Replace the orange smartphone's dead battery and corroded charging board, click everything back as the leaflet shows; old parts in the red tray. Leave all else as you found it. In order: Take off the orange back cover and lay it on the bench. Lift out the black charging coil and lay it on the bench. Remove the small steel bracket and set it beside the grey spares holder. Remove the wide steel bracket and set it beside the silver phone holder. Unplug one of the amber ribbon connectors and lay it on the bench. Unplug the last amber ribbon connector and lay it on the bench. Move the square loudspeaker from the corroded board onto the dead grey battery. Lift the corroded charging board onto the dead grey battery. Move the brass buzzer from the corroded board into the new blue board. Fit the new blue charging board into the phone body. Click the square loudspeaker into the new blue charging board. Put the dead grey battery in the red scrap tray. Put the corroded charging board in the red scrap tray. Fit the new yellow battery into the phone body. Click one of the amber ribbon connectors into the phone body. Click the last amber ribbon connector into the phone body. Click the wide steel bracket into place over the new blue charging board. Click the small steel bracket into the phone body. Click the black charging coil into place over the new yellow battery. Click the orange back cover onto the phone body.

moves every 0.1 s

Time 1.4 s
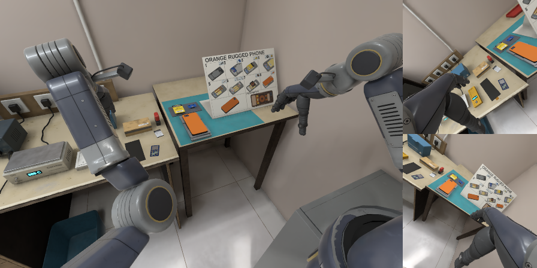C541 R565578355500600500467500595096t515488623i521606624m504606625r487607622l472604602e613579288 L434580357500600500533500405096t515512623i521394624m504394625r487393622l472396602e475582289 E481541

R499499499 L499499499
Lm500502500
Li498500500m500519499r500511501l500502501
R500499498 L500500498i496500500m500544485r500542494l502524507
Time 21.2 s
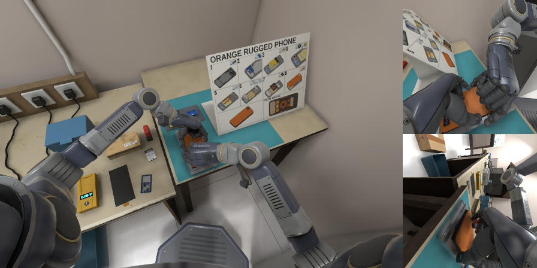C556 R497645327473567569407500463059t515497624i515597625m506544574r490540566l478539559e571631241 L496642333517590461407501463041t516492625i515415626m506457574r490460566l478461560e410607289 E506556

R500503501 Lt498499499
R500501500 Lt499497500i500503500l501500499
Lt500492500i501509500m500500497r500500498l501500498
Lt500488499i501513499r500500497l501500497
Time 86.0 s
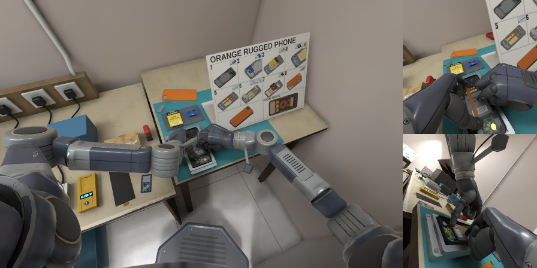C556 R499645334435575515428433517000t521545580i517548624m506543574r490540566l478539560e593619260 L493644332539591516537501407055t516501624i515405625m506457566r490460558l479460553e405591299 E506556

Rt500495503i500497499 L500499499t500470499i501531499m500499498
L500498499m500499498l500499499
L500497499r499499499
Ri500498499 L500497499t501470499m500499498l500499499
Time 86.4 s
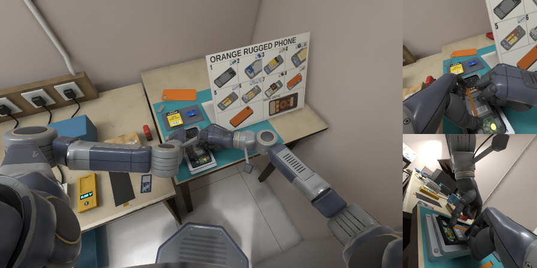C556 R499645334435574515428433517000t521545580i517548625m506543574r490540566l478539560e593619260 L493644332539591516537500407055t515500624i515405625m506456564r490459557l479459552e405591299 E506556

Rt499494503 L500496499
L500496499r500499499
Ri500499500 L500497499
Ri500501500
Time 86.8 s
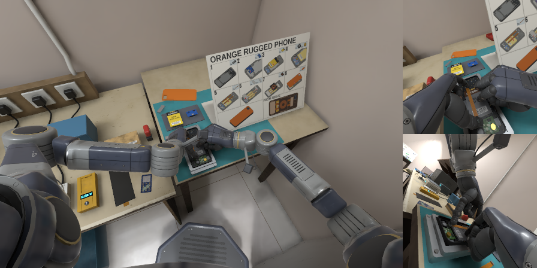C556 R499645334435575515428433517000t521544580i517548624m506543574r490540566l478539560e593619260 L493642332539591516537500407055t516501624i515406625m506455562r490458556l478458551e405591300 E506556

Ri500499500 L500499500
Ri500498499
Ri500499500
Rt500495503
R500506499 Lt501473500i502528500r500499499
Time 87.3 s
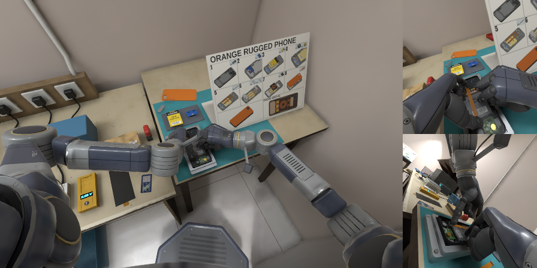C556 R499645334435575515427433517000t521544580i517548624m506543574r490540566l478539560e593619260 L493642332539591516537500407055t516501624i515406625m506455562r490458556l478458551e405590300 E506556

R501500499 L500499499t500477500i501524500
R503491499 L500497499t500480501i501521501
R508483497501500500500 L500494499t500482501i500518501
R514477494501501499500t500501499i500501500e516490495 L502492499t500484501i501516501
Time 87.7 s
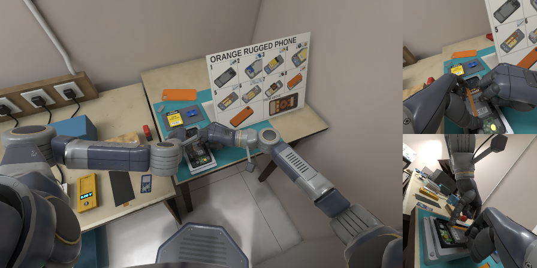C556 R501641333436575515427434517000t521541583i517546624m506543574r490540566l478539560e595618259 L493641331539591516537500407056t515501625i515407626m506455562r490457556l478458551e405590299 E506556

R523473487501501497500t500502498e525485489 L508491499501502500500t500485501i501515501
R531470482501502495500t500503498e529482482 L515492499501505500500t500486501i501514501e510495511
R535469480502502494500e530480478 L518494499500510500500t500487501i500513501
R536469479502502493500t500501499e529477477 L518497500500515500500
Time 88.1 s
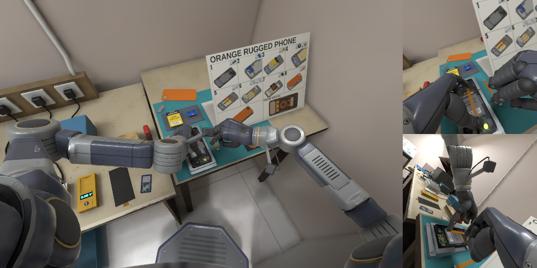C556 R514629327441579519423438518000t521544581i517547624m506543574r490540566l478539560e607611251 L498638331540591513529501404056t515501625i516407626m506455562r490457556l478458551e407588303 E506556

R536468478501501493500e527475476 L521499500500518500500i500512501
R536467478501501493500e524474476 L526499500500519500500t500488501
R537467479501502494500e521474474 L528499500500519500500
R537468479501502494500e518474473 L528500500500519500500
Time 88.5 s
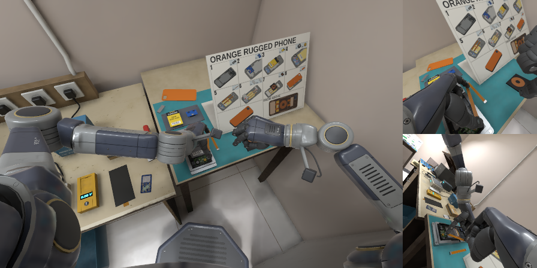C556 R528617319450583522418446519000t521544580i517548624m506543574r490540566l478539560e618599240 L508638331542591503505501400056t515501625i515406626m506455562r490457556l478458551e410582308 E506556

R537468479501501493500 L528500500500518500500
R536468479501501493500 L527499500500518499500
R532471481501501494500 L524500500500518499500
R527475484501501495500e506481479 L520502500500517499500
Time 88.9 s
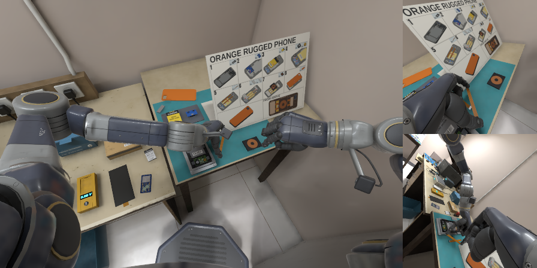C556 R546602309460588525413454521000t521544580i517548624m506543574r490540566l478539560e622590227 L521638331541591489474500404056t515501625i515407626m506455562r490457556l478458551e416577313 E506556

R520481488501501497500 L518510499500513500500
R512488492501500498500 L515517499500508500500e515501507
R505494497 L509519499
R501498499 L503516499500501499500
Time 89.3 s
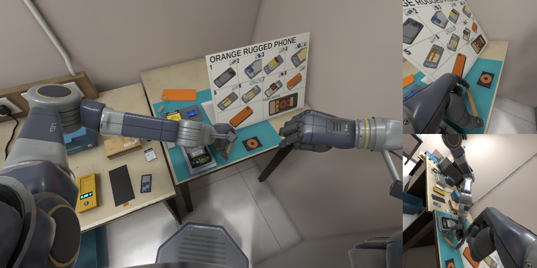C556 R553596306463589527412457521000t521544580i517548624m506543574r490540566l478539560e623586222 L527644331539591484461500408056t515501625i515407626m506455562r490457556l478458551e421577316 E506556

L500511499
L499506499
hold
hold
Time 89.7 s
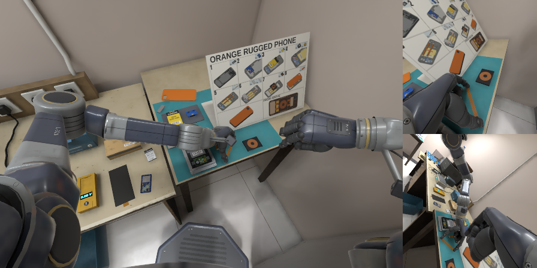C556 R553596306463589527412457521000t521544580i517548624m506543574r490540566l478539560e623586222 L528647331539591483460500408056t515501625i515407626m506455562r490457556l478458551e421580315 E506556

hold
hold
hold
R498499499
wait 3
Lt500490501i500510501m500500501r500500501
L499498500t500497501i500502501m500501505r500500503l501501503
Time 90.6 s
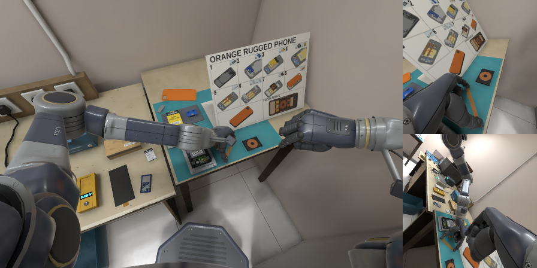C556 R552596306463589527412457521000t521544580i517548624m506543574r490540566l478539560e623586222 L528647331539591483460500408056t515501625i515407626m506455562r490457556l478458551e421580315 E506556

L499497500t500504500i500494500m500503508r500502507l501503505
L499496499t500507499i500491499m500501508r500502508l500502504
L499494499t500508499m500500506r500502506l500501503
L499493499m500499505r500501503l500500502
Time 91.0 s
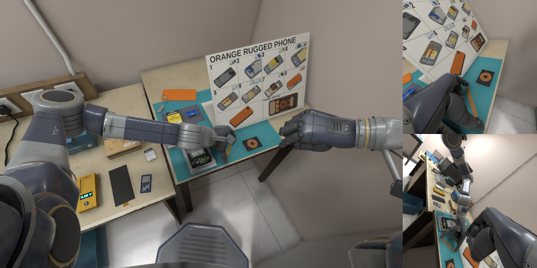C556 R553596306463589527412457521000t521544580i517548624m506543574r490540566l478539560e623586222 L528646331539591483460500408062t515506624i515399625m506457571r490459563l479461556e421579315 E506556

Lm500500503r500500502
L500498499l500500502
Lr500500501
Ll500500502
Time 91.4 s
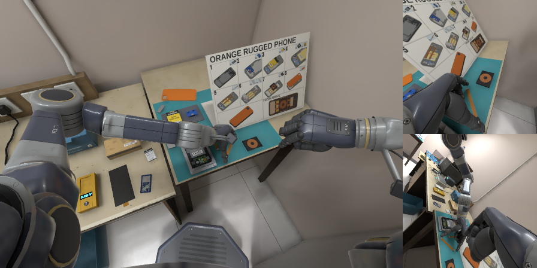C556 R553596306463589527412457521000t521544580i517548624m506543574r490540566l478539560e623586222 L528645331539591483460500408067t515509624i515398625m506457574r490460566l478461558e421578315 E506556

L498498499t500495500i500504500
L495491499t500487500i500512500
L492485498500501500500i500512500
L489487496500506501500t500489500i500512500e491475502
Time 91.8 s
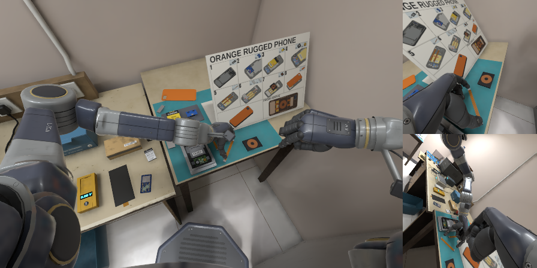C556 R553596306463589527412457521000t521544580i517548624m506543574r490540566l478539560e623586222 L526640330539591483459500409049t515497624i515410625m506457574r490460566l478461559e419575315 E506556

L486492495500512501500t500487500i500513500e491467502
L482496494499516501500t500486500i500513500e491459501
L478499493499518501500t500488500i500512500e499446502
L476500493499519500500t500490500i500512500
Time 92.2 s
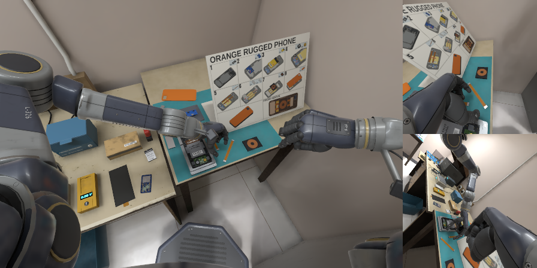C556 R553596306463589527412457521000t521544580i517548624m506543574r490540566l478539560e623586222 L517640327532591473438499422027t515483624i515425625m506457574r490460566l478461559e416558316 E506556

L476500492499518500500t500491500i500512500
L477498495499517500500t500492500i500512500e549429501
L478497496499516500500t500490500i500512500e538452498
L478498493499517501500t500490500i500505500e512480496
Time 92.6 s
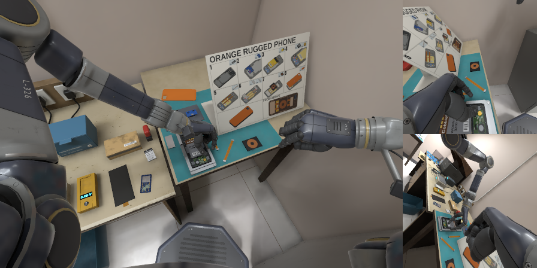C556 R552596306463589527412457521000t521544580i517548624m506543574r490540566l478539560e622586222 L507639325524591465420498440009t515472625i515439626m506457574r490460566l478461559e429531316 E506556

L477500491499519501500t500490500i501505500e496496497
L480501493499518501500t500496498i501507498m500500499e495501499
L485501496499515501500t500501500i500501500m500499500e499503501
L489503495499510501500t500496499i500504499m500499500e494504500
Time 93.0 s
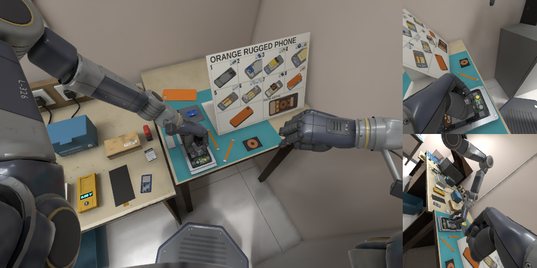C556 R553596306463589527412457521000t521544580i517548624m506543574r490540566l478539560e623586222 L499639323513591460408496462002t515467624i516444625m506456574r490460566l478461559e428530315 E506556

L489505495t501486496i502512496m500500498r500500498l501500498e488508499
L492504497t500501500i500499500m500501500r500500499l501500500e489507499
L496501498t500499500i500501500
Lt500501501i500498501m500500498r500500498l500500498
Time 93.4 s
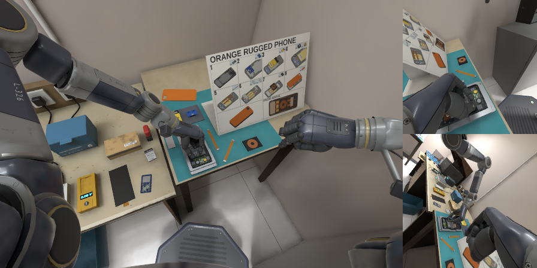C556 R553596306463589527412457521000t521544580i517548624m506543574r490540566l478539560e623586222 L496641322512591459407496463000t515463623i517446624m506457574r490460565l479461559e424533315 E506556

Lt500502501i500497501m500500501r500500501l500500501
Lt499501501i499496501
L501501495t500501501m500500502
L503502490e495505500
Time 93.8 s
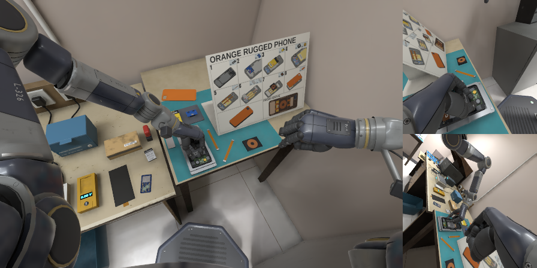C556 R553596306463589527412457521000t521544580i517548624m506543574r490540566l478539560e623586222 L497641320512591459407496463000t515464624i516443625m506457574r490460566l479461560e424533315 E506556

L504503489e493508500
L503505492e499507502
L501504496e501505502
hold
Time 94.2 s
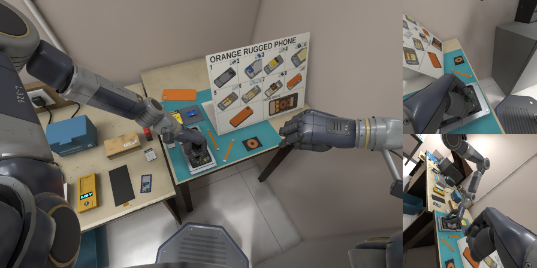C556 R553596306463589527412457521000t521544580i517548624m506543574r490540566l478539560e623586222 L498643318512591459407496463000t515463625i516443625m506457574r490460566l479461560e423536315 E506556

hold
L499501499
L499502498
L499502499
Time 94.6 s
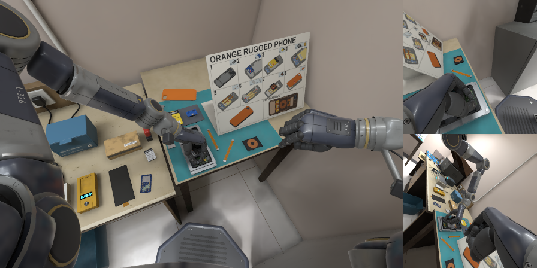C556 R553596306463589527412457521000t521544580i517548624m506543574r490540566l478539560e623586222 L498644317512590459407496463000t515463625i516443625m506457574r490460566l479461560e423536315 E506556

L499502499
L500502499
L499503499
L499503499
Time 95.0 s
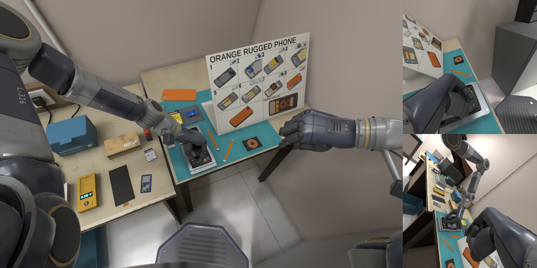C556 R553596306463589527412457521000t521544580i517548624m506543574r490540566l478539560e623586222 L498644318512590459407496463000t515463625i516444625m506457574r490460566l479461560e422537316 E506556

Li500498501
Li499497501
hold
Li499496501
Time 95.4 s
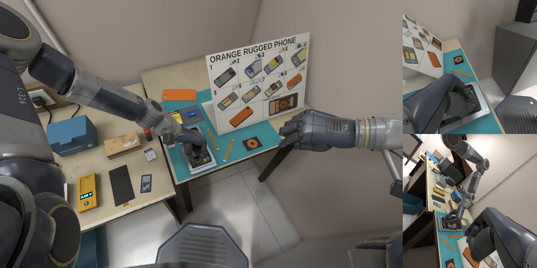C556 R553596306463589527412457521000t521544580i517548624m506543574r490540566l478539560e623586223 L498644318512590459407496463000t516463625i516445625m506457574r490460566l479461560e422537316 E506556

Lt499501499i499495501
hold
Lt499501500i499494502
Lt499500501i499496502
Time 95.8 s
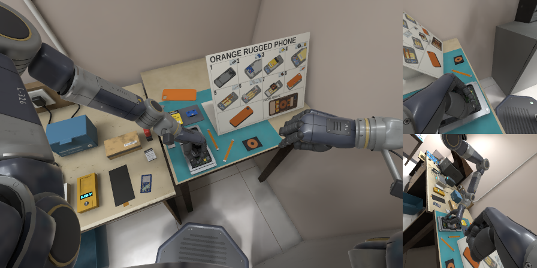C556 R553596306463589527412457521000t521544580i517548624m506543574r490540566l478539560e623586223 L498644318512591459407496463000t515464624i516444625m506457574r490460566l479461560e422537316 E506556

Lt500497500i500501501
Lt500495500i500504500
Lt500494500i500505500
hold
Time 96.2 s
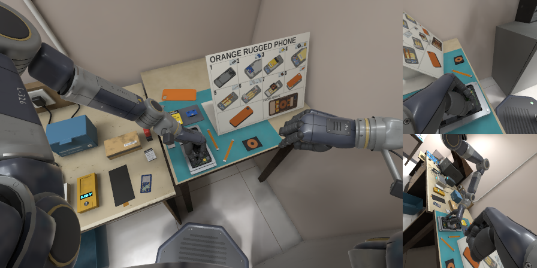C556 R553596306463589527412457521000t521544580i517548624m506543574r490540566l478539560e623586222 L498644318512591459407496463000t515461625i516448626m506457574r490460566l479461560e422537315 E506556

Lt500498499i500502499
Lt501490496i502509496m500500498r500500498l500500499
Lt502483492i503517492m500500497r500500497l500500497
Lt502479491i504520491m500500497
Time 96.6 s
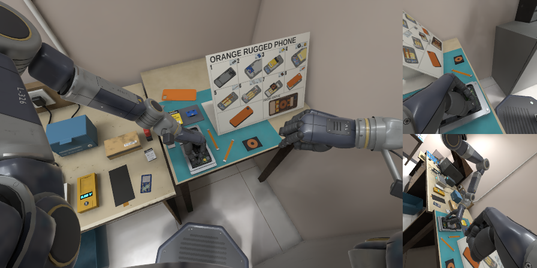C556 R553596306463589527412457521000t521544580i517548624m506543574r490540566l478539560e623586222 L498644318512591459407496463000t516460624i519448625m506457572r490460564l479461558e423537315 E506556

Lm500500497r500500497
Lm500500497r500500497l501499498
Li503520490m500500497l501499498
Lm500500497r500500497l501499498
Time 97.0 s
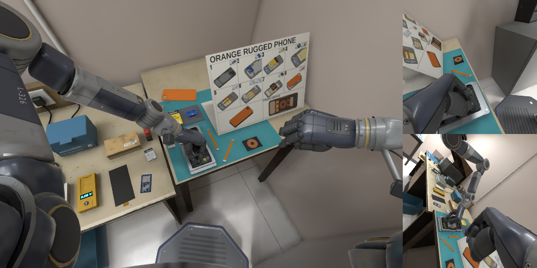C556 R553596306463589527412457521000t521544580i517548624m506543574r490540566l478539560e623586223 L498644318512590459407496463000t514460624i517449625m506456569r491460561l479460555e423537316 E506556

R499500500 Lm500500497r500500497l500500498
hold
L499501499m500500497r499499497l500500498
L499500499
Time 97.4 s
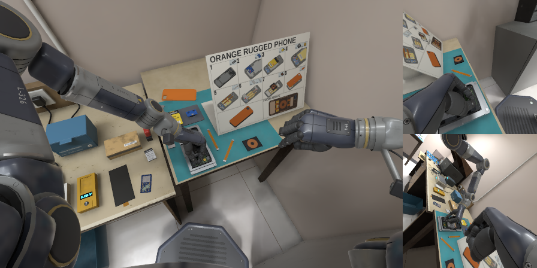C556 R553596306463589527412457521000t521544580i517548624m506543574r490540566l478539560e623586223 L498644318512590459407496463000t515460624i518449625m506456565r490459558l479460553e423537316 E506556

L499498499
L499497499m500499498r500499499l500499499
L500496499t503484494i502516493l500499499
L500496499t502490496i501510496r500499499
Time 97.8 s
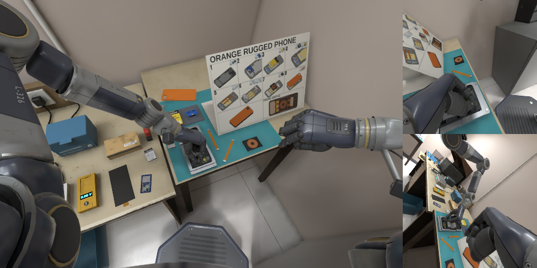C556 R552596306463589527412457521000t521544580i517548624m506543574r490540566l478539560e623586222 L498643318512591459407496463000t514460624i517449625m506455563r490458556l478459552e423536315 E506556

L500497499t502491497i500508497m500499499r500499499l500499499
Li501508497r500498499
Lt502491497
hold
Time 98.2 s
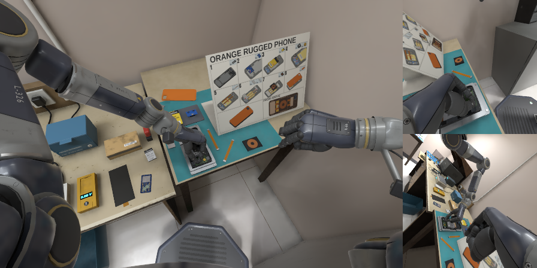C556 R552596306463589527412457521000t521544580i517548624m506543574r490540566l478539560e623586222 L498642318512591459407496463000t514460624i517448625m506455562r490457555l478458551e423535315 E506556

hold
L498498502500499500500
L497495506500498500500
L495495514500497500500e494501498
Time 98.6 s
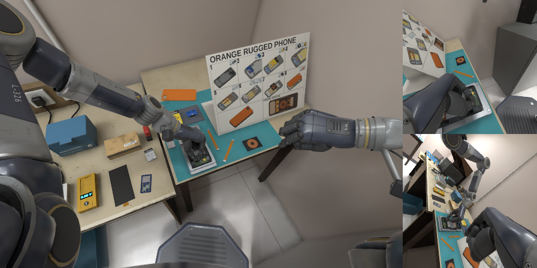C556 R552596306463589527412457521000t521544580i517548624m506543574r490540566l478539560e623586222 L498641320513590459408496461000t514460624i517448625m506455562r490457555l478458551e422534315 E506556

L493498522500496500500e491506498
L493501521500496500500e492508499
L496502513500497500500e495507500
L498502506
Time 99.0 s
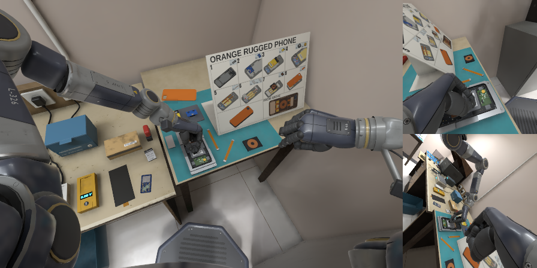C556 R553596306463589527412457521000t521544580i517548624m506543574r490540566l478539560e623586222 L496642327515590460410495457000t514460624i517448625m506455562r490457555l478458551e419537314 E506556

L499502501
hold
L500501499
hold
